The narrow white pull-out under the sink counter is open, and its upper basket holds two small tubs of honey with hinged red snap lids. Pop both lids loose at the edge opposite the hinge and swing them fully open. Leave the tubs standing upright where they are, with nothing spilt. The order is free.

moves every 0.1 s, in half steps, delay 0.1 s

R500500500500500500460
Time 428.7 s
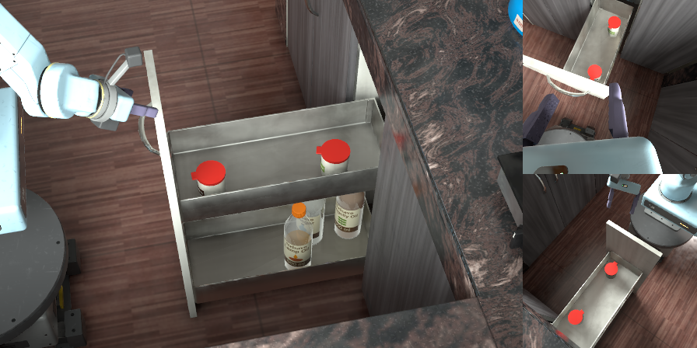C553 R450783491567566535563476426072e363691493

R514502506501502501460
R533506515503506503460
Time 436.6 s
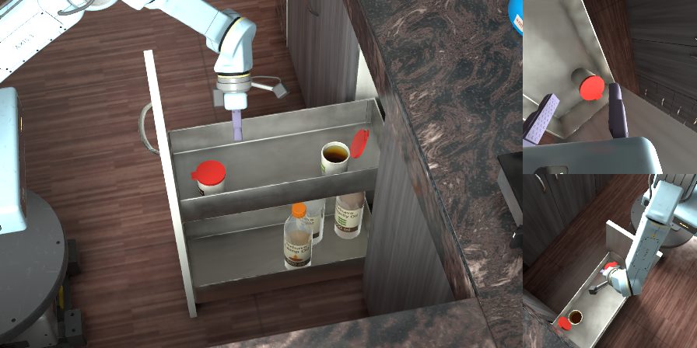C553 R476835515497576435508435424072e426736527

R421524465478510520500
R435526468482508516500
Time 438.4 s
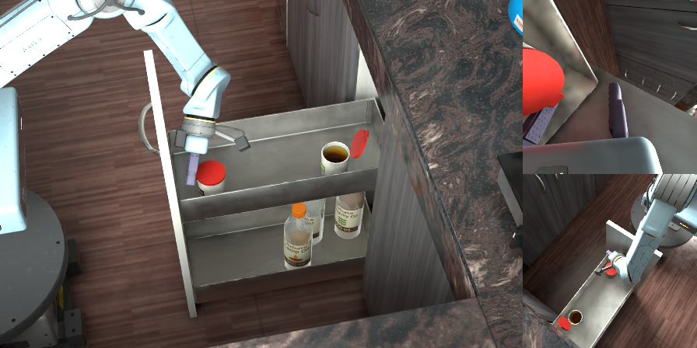C553 R459848500484564425514426434072e430742529

R500470500
R504472502
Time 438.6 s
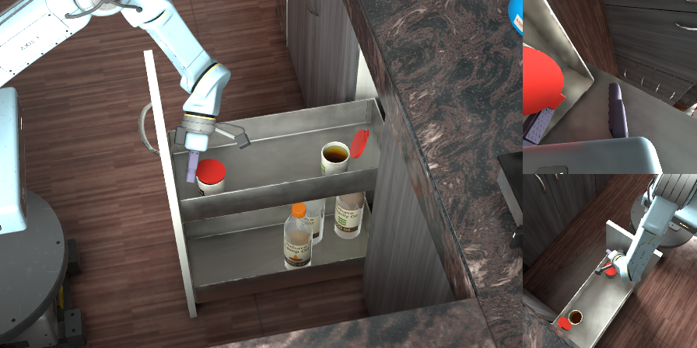C553 R459844500484564425514426434072e429739528

R508474503500498500500
R515466505497494500500
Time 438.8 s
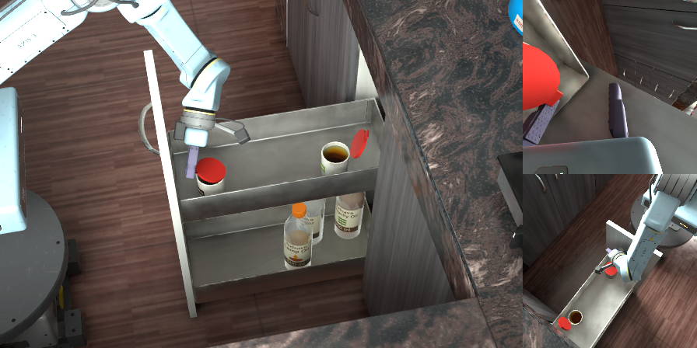C553 R460842500484564425514426434072e428738528

R522460506496492498500
R531458510496488498500
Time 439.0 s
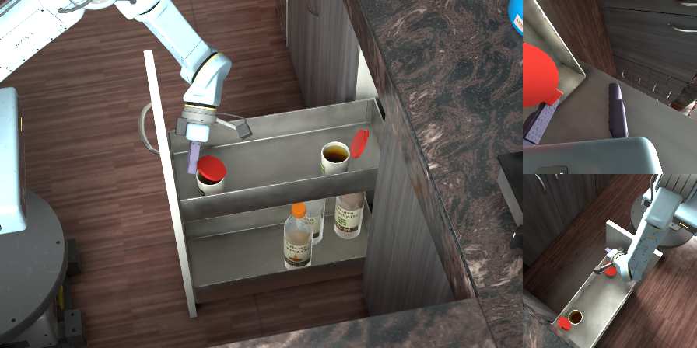C553 R462838501486563424516426435072e426735528

R542460513496484498500
R550468516493482498500
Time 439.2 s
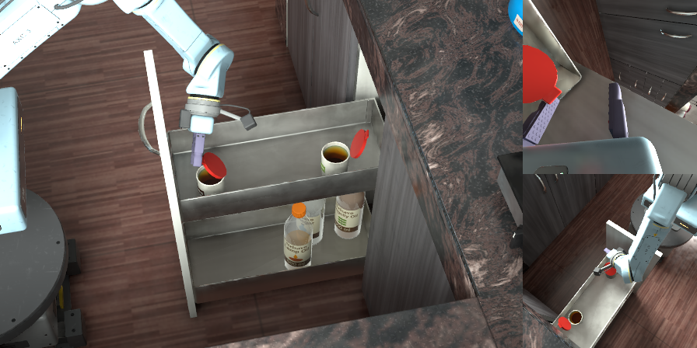C553 R466833502490562423519425437072e425734529

R555476517492480497500e504508507
R555486517492480497500
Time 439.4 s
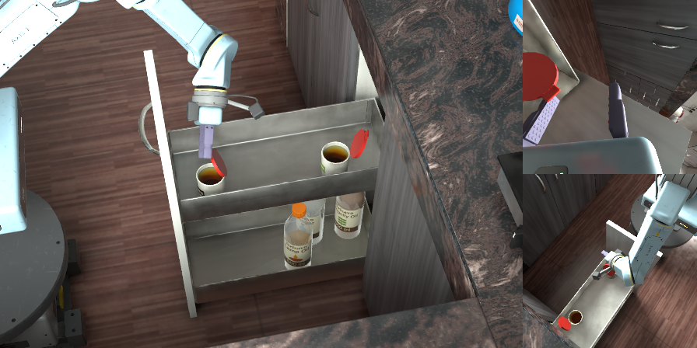C553 R472830504496560420522423440072e425735530

R553492516492480497500
R545500516493482498500
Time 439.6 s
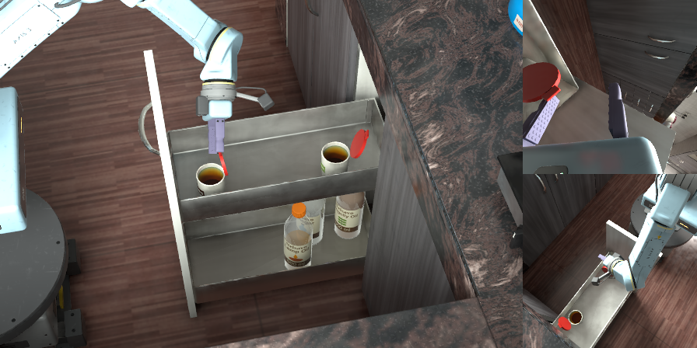C553 R478828506503558419526421445072e426737531

R534502512496486498500
R524504508496490498500
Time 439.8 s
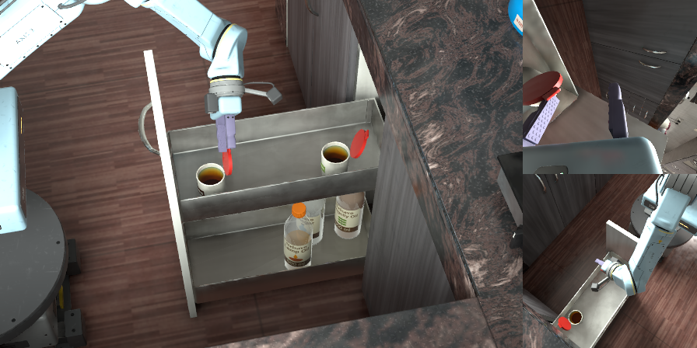C553 R482828507508556418529419448072e427739532

R515504505499494499500
R507502502
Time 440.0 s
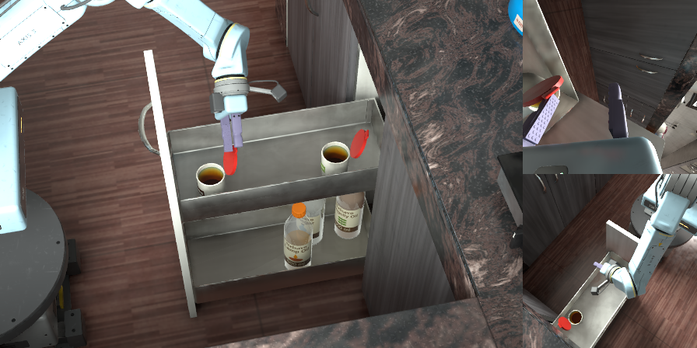C553 R485829508511555417530419450072e427740532

R501500501500498500500
hold
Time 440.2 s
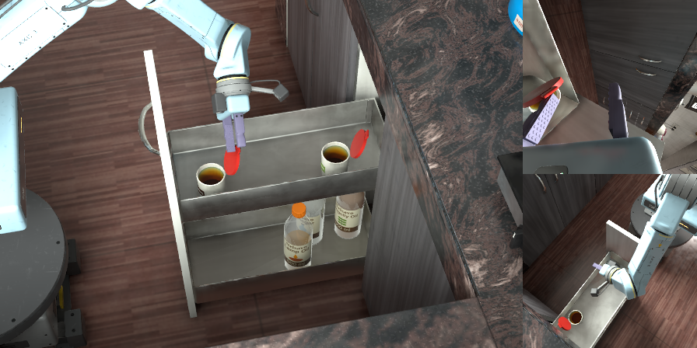C553 R485829508512555417530419450072e427740532

hold
R490486498
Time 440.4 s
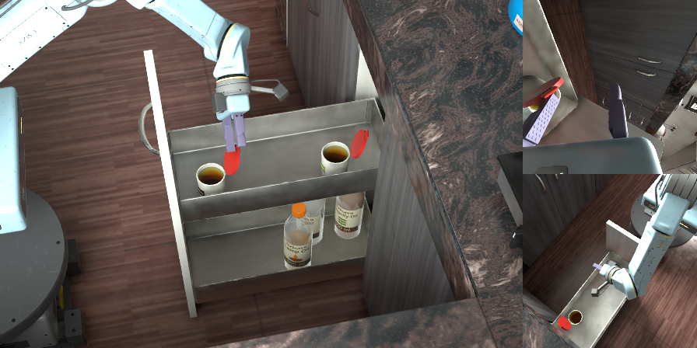C553 R485829508512555417531419451072e427740532

R480468497
R475442494
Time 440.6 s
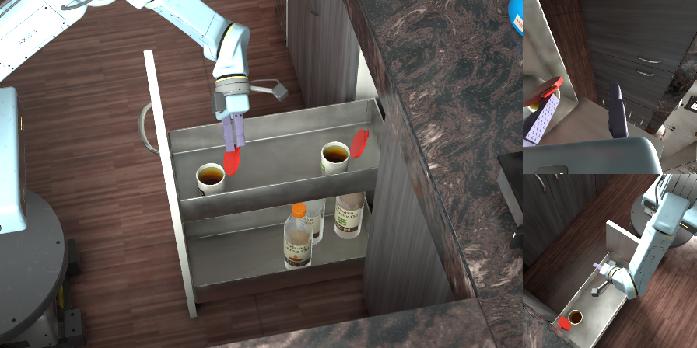C553 R484827508512555417531419451072e425736532

R472424493
R472422496
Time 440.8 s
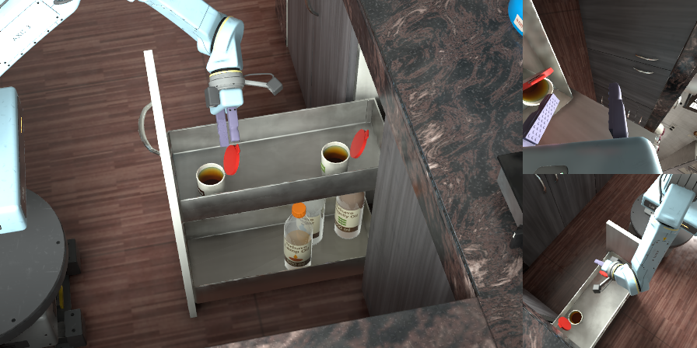C553 R481820507512555417531419451072e421729531

R470434498
R475456496
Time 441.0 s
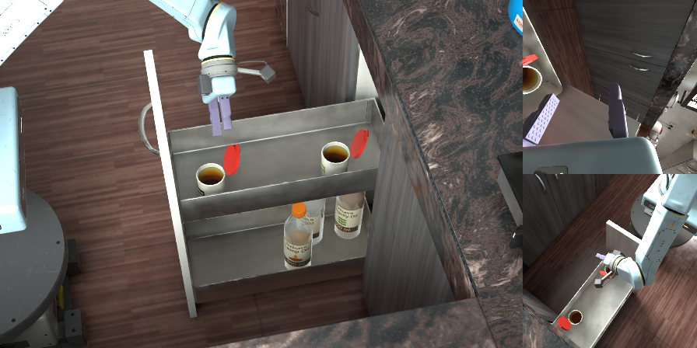C553 R478811507513555417531419450072e416724529

R479474495
R489490497
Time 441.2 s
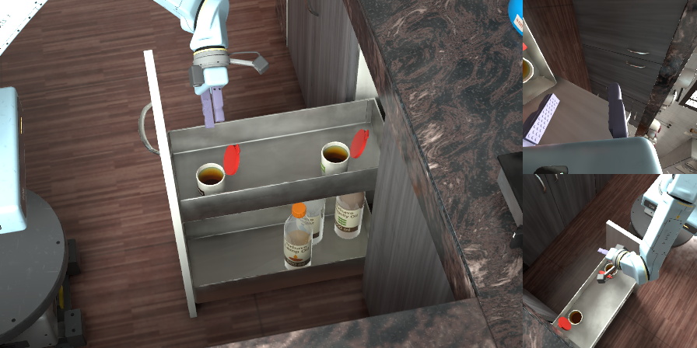C553 R475807507513555417531419450072e413721529

hold
hold
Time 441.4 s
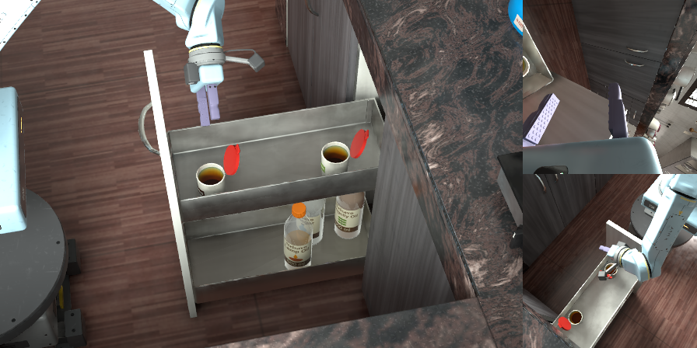C553 R474806506512555417531419450072e413720529

hold
hold
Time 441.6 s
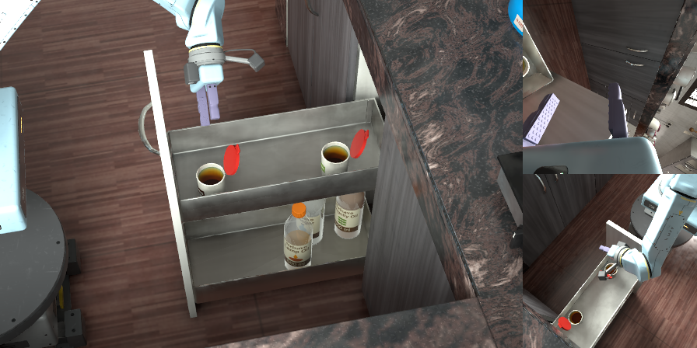C553 R474806506512555417531419450072e413720529

hold
hold
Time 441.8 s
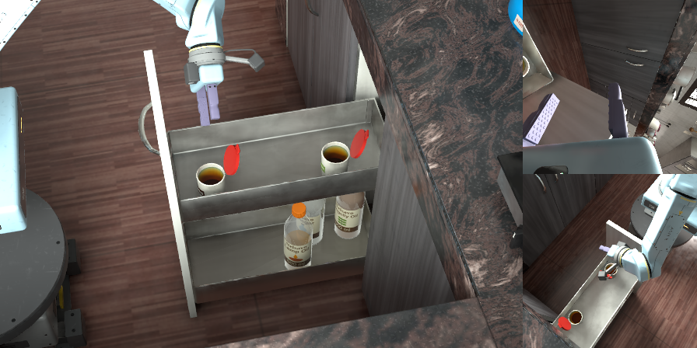C553 R474806506512555417531419450072e413720529

hold
hold
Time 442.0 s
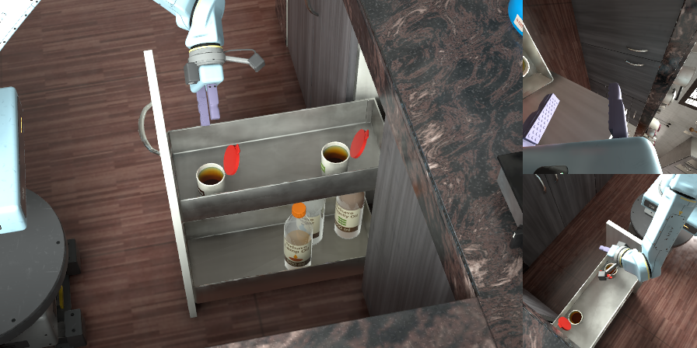C553 R474806506512555417531419450072e413721529

hold
hold
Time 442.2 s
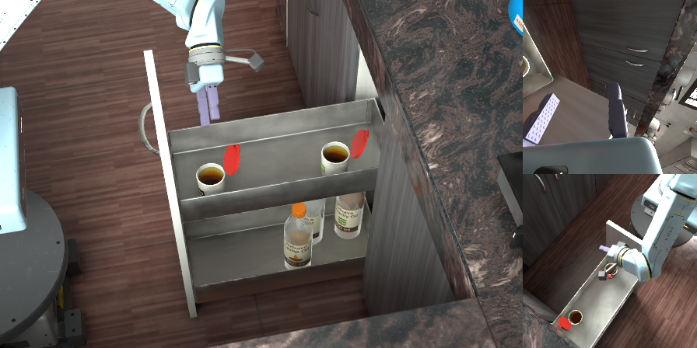C553 R474806506512555417531419450072e413721529

done
